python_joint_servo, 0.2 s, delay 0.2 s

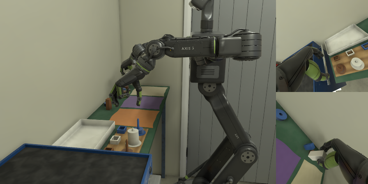R joints 88 52 -95 111 43 -87 57, 519 -288 160, -2 -42 -91, 100 -4 0, 20, tips 15 29 124, 24 64 125, 6 64 125, -10 43 56, -22 42 51. L joints 66 116 -66 116 92 -51 14, 332 529 237, 1 0 -100, -99 -17 -1, 64, tips 15 -7 125, 24 -86 125, 6 -86 125, -10 -40 66, -22 -39 60. Torso joints 476. Base. Camera 123 1387 532, 18 -94 -28, -98 -19 -2
right.servo_j([1.532, 0.904, -1.652, 1.937, 0.746, -1.516, 0.992])
right.gripper.move(0.020)
right.move_thumb(0.015, 0.029, 0.124)
right.move_index(0.024, 0.064, 0.125)
right.move_middle(0.006, 0.064, 0.125)
right.move_ring(-0.010, 0.043, 0.056)
right.move_little(-0.022, 0.042, 0.051)
left.servo_j([1.153, 2.028, -1.152, 2.017, 1.599, -0.890, 0.247])
left.gripper.move(0.064)
left.move_thumb(0.015, -0.007, 0.125)
left.move_index(0.024, -0.086, 0.125)
left.move_middle(0.006, -0.086, 0.125)
left.move_ring(-0.010, -0.040, 0.066)
left.move_little(-0.022, -0.039, 0.060)
torso.move(0.476)
base.move(0.000, 0.000, 0.000)

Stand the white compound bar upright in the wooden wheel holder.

right.servo_j([1.493, 0.659, -1.612, 1.910, 0.768, -1.761, 1.218])
right.gripper.move(0.005)
right.move_thumb(0.017, 0.047, 0.119)
right.move_index(0.023, 0.055, 0.123)
right.move_middle(0.006, 0.057, 0.122)
right.move_ring(-0.010, 0.042, 0.056)
right.move_little(-0.021, 0.042, 0.051)
left.servo_j([1.153, 2.030, -1.153, 2.018, 1.601, -0.888, 0.246])
left.move_ring(-0.010, -0.040, 0.065)
left.move_little(-0.021, -0.039, 0.060)
